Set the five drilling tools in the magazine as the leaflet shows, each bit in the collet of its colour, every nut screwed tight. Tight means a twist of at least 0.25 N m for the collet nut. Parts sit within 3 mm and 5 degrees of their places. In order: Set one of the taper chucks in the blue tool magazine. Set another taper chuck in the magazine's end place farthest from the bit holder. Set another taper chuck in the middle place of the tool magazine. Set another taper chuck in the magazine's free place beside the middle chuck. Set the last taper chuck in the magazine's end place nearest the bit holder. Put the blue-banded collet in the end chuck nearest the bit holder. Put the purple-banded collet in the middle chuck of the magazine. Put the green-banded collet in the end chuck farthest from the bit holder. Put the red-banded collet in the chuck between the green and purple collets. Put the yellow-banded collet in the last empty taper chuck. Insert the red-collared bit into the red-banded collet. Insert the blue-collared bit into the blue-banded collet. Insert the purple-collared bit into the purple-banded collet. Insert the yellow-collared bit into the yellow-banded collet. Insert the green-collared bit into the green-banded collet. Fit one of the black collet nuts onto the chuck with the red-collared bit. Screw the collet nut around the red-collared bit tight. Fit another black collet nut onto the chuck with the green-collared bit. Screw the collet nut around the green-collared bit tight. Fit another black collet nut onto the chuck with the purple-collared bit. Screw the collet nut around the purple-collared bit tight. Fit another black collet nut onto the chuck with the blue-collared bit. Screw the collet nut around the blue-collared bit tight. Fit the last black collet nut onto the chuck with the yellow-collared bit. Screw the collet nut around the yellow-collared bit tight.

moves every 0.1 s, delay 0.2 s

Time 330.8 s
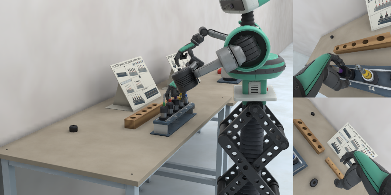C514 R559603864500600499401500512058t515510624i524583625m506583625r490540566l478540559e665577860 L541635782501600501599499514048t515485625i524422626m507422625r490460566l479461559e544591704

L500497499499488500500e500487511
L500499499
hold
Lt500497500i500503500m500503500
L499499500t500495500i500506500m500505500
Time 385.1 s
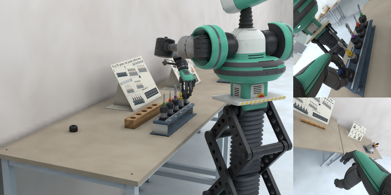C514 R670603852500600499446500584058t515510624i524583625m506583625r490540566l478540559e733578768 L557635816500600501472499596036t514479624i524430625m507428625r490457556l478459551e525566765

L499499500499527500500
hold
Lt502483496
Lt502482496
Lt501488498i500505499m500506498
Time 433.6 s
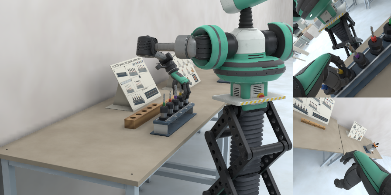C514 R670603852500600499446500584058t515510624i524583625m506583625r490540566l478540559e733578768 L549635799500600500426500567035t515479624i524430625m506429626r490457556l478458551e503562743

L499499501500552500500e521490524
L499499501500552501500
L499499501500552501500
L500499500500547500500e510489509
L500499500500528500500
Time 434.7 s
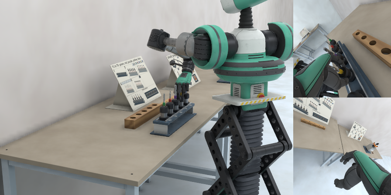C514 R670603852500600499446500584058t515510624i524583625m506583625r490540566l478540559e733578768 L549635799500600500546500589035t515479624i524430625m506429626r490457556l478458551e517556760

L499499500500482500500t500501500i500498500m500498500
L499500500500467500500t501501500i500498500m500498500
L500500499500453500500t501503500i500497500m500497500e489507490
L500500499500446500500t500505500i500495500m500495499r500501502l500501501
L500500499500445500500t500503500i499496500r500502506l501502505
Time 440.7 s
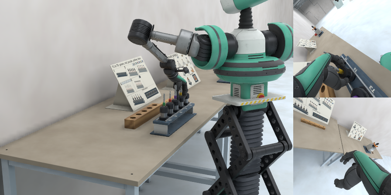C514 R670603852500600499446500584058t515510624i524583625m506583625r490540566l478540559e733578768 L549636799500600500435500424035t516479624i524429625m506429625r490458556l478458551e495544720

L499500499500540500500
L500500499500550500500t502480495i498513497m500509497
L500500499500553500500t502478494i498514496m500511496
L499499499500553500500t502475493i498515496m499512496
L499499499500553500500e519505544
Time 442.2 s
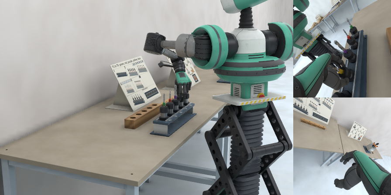C514 R670603852500600499446500584058t515510624i524583625m506583625r490540566l478540559e733578768 L549636799500600499478501598036t516479624i524429625m506429625r490457556l478458550e512560755

Lt500499500i500501500m500501500
L499499499501496501500t500501500i501499500m500499500
L499499499501488501500t500502500i500499500m500498500
L499499500500476500500t501502500i500498500m500498500e491499490
L500500500500461499500t501502500i500497500m500498500
L500500500500451500500t500503500i500495500m500496500r500501502l500501501e478501471
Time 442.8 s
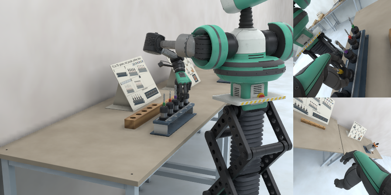C514 R670603852500600499446500584058t515510624i524583625m506583625r490540566l478540559e733578768 L549635799499600500471500596040t515482624i524427625m505427625r490457556l478458550e511560754

L500500499500448500500m501496500r500502506l501502505
L500499499500447500500t499501500r500501505l501501504e476498460
L500499499501447499500r500501503l501501506
L500499499501447499500r500500502e481493456
L501499500501447499500r500500502l500501504
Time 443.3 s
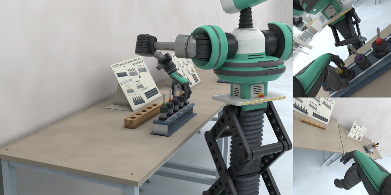C514 R669603852500600499446500584058t515510624i524583625m506583625r490540566l478540559e733578768 L549636798499600499409499541048t516485624i524422626m506422625r490459560l478460554e500560740

L501499500501450499500r500500502l500500502
L501499500501456500500r500500502e493486471
L501499500501461500500r500500502
L501499500501465499500
L502499500500469499500r500500502e500490492
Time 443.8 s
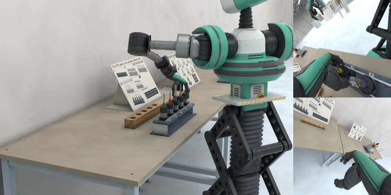C514 R670603852500600499446500584058t515510624i524583625m506583625r490540566l478540559e733578768 L549636798499600499412499452048t515485624i524422625m506422625r490459564l478461559e493555720

L502499499500471499500r500501501e499504490
L501500499500471500500r500501501
L500500500500467500500
L499500501500463501500
L499500501500459501500e501514510
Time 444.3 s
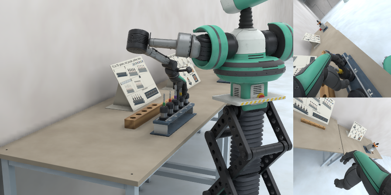C514 R670603852500600499446500584058t515510624i524583625m506583625r490540566l478540559e733578768 L550636798500600499454500411048t515485624i524422626m506422625r490460566l478460559e492553714

L499499501500453501500
L500499502500449501500
L500500502500447501500e512512546
L500501501500447501500
L500500500499447501500e521515548
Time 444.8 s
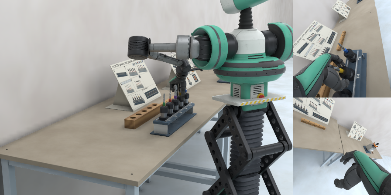C514 R670603852500600499446500584058t515510624i524583625m506583625r490540566l478540559e733578768 L549635799501600500531500405048t515485624i524422625m506422625r490460566l478460559e494561722

L500500499499456501500
L501500499499476501500
hold
L500500499499499501500
hold
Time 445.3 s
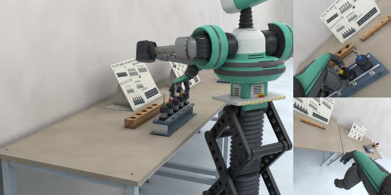C514 R670603852500600499446500584058t515510624i524583625m506583625r490540566l478540559e733578768 L549635799501600501590500456048t515485624i524422625m506422625r490460566l478460559e502568741

hold
L500500501t500495500i500505500m500505500
L500501501
L500501501t500495500i500505500m500505500
L500500500500501500500t500501500i500506500m500505500
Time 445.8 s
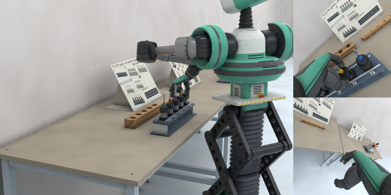C514 R670603852500600499446500584058t515510624i524583625m506583625r490540566l478540559e733578768 L549635799500600501590501456046t515484625i524423626m506423625r490460566l478460559e502568742

Lt500501500m500505500
L500500500500503500500t500499500i500501500m500501500
L501500500500512500500t501487498i499505499m500505498r500500499
L501500499500521500500t502476494i498510497m499510496r500500497l500500498
L500499499500526500500t502469491i498515496m499514495l501500497e488488480
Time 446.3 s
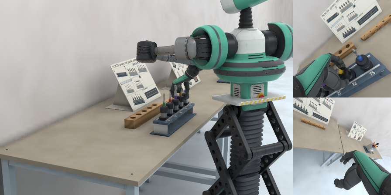C514 R669603852500600499446500584058t515510624i524583625m506583625r490540566l478540559e733578768 L549636799500600501589501454039t515482625i524429626m506428626r490460566l478460559e502568742

L500499499500527499500r500500497
L500499500500527499500t499471491i498517495m500515495r500500497l501499498
L500499500500527500500r500500497l500500498
L500499499500527500500t498471491r500500497l500500498e491491475
L500499499501526499500
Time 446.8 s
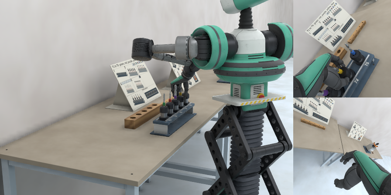C514 R670603852500600499446500584058t515510624i524583625m506583625r490540566l478540559e733578768 L549636799500600500564500423034t518478624i524430625m505429625r490460563l479460556e497563731

L500499499501520499500t495471491r500499497l500499498
L500500500500500500500
Lt492470491m501513496l500499498
Lt492470491i499516496r499499498l500499498
hold
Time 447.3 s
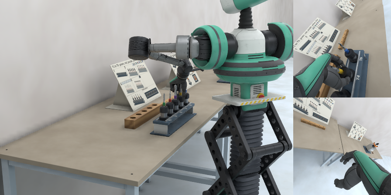C514 R669603852500600499446500584058t515510624i524583625m506583625r490540566l478540559e733578768 L549636799500600500530500405034t521479624i523430625m505431625r491460558l479459553e494561723

hold
L500500499500502500500t492470490m500513495r500498499
L500500500500509500500
L500500500500514500500
L499499499500511500500
Lt490470490
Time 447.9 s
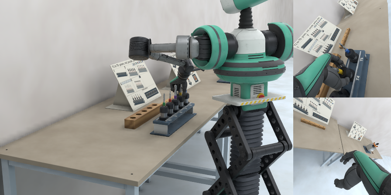C514 R670603852500600499446500584058t515510624i524583625m506583625r490540566l478540559e733578768 L549636799500600500532500405034t519479624i523430625m506430625r490457556l478458551e494561723

hold
hold
Lt495485497i500508498m500507498
Lt501500500i500500501m500501500
Lt500501500i500499500m500499500
L500498500t499501500i500499500m500498500
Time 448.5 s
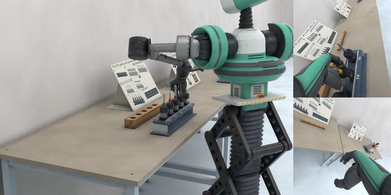C514 R670603852500600499446500584058t515510624i524583625m506583625r490540566l478540559e733578768 L549636799500600500523500403034t519479624i523430626m506430625r490457556l478458551e493561721

L500491500t498501500i500498500m500498500
L500481500t499502500i500498500m500497500e498489495
L500468500t497507500i500492500m500492500r500502504l500501503e498483493
L501458501t497510500i500489500m501489500e498482492
L501454501t497508500r500502507l501502506e498482491
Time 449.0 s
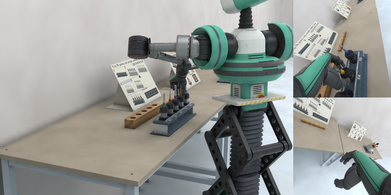C514 R669603852500600499446500584058t515510624i524583625m506583625r490540566l478540559e733578768 L549633799500600500523500403040t520481625i524427626m505427626r490457556l478458551e493559720

L498455499500500499500t498504499i500496499l500501503e499481488
L487459492500499499500t498501500l500500503
L475465484500498500500r500500502l500500502
L465477476500498500500r500500502
L458488472500498500500r500500502
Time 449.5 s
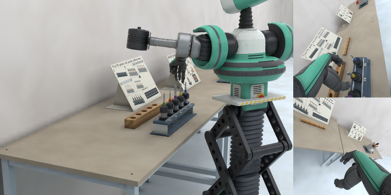C514 R670603852500600499446500584058t515510624i524583625m506583625r490540566l478540559e733578768 L547609798500600500523500403060t516491624i524416625m506416626r490459563l478460557e492550712

L455495470499498500500r500500502l501500501
L455497470499498500500
L455497470500497500500
L455497470500497500500l500501501
L455497470e523516459
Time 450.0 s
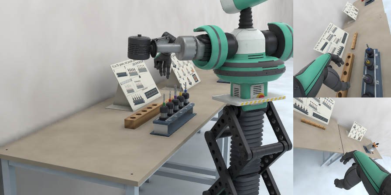C514 R669603852500600499446500584058t515510624i524583625m506583625r490540566l478540559e733578768 L525602783500600500526500404060t515491625i524416625m506416626r490460566l479460559e495556682

L455498470499498501500e522516467
L455497470499497501500e521516473
L456497470499497500500
L457498471500497500500
L460501473
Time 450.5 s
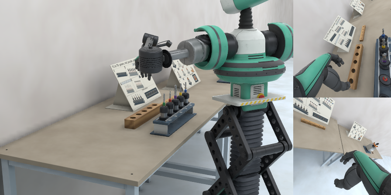C514 R670603852500600499446500584058t515510624i524583625m506583625r490540566l478540559e733578768 L501601768500600500531500405060t515491625i524416625m506416626r490460566l479461560e507565660

L471506480500498500500
L482510488499498500500e506504494
L492508494499498501500e503503498
Le501502500
L500500500
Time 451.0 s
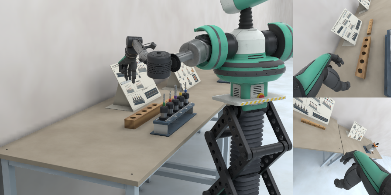C514 R670603852500600499446500584058t515510624i524583625m506583625r490540566l478540559e733578768 L483603756501600500535500406060t515491625i524416625m506416626r490460566l479461560e514568653

hold
hold
hold
hold
hold
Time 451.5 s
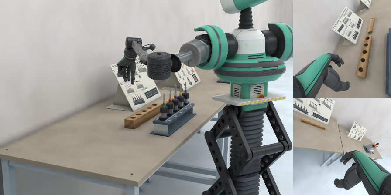C514 R670603852500600499446500584058t515510624i524583625m506583625r490540566l478540559e733578768 L483603756500600500536500407060t515491625i524416625m506416626r490460566l479461560e514569653

hold
hold
hold
hold
hold
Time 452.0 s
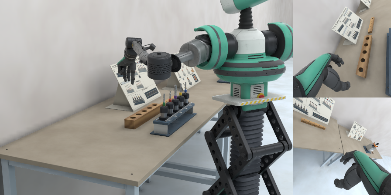C514 R670603852500600499446500584058t515510624i524583625m506583625r490540566l478540559e733578768 L483603756500600500536500407060t515491625i524416625m506416626r490460566l479461560e514569653

done
